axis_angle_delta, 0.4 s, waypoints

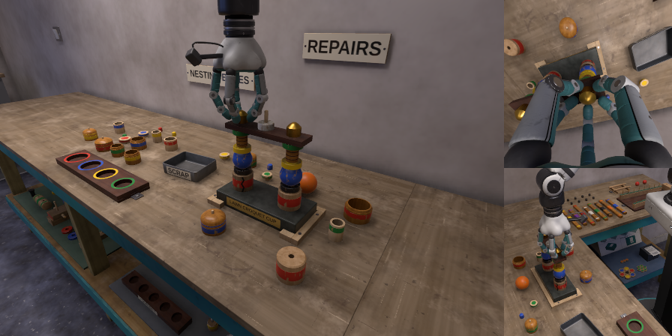R 588 70 222, 0 0 -100, 86 51 0, 35, tips 0 -26 146, 24 -8 146, 15 21 147, -15 20 146, -24 -8 147. Base. Camera 232 -396 387, 57 69 -45, 77 -64 -1

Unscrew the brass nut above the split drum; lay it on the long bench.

position: 0.0 -0.1 0.0; rotation: 0.00 0.00 -1.00 49.3; gripper: 3.6; thumb: 0.0 0.0 0.0; index: 0.0 0.0 0.0; middle: 0.0 0.0 0.0; ring: 0.0 0.0 0.0; little: -0.1 0.0 0.0
base: 0.0 0.0 0.0
